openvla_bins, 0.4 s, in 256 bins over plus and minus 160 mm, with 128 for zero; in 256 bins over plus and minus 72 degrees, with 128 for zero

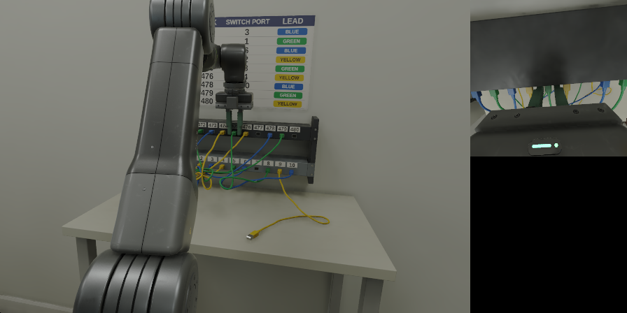R -2 -83 925, 0 94 34, 98 7 -19, 20. Base. Camera 1144, 3 -98 -22

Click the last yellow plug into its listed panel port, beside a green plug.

127 125 124 128 128 128 47 128 128 128
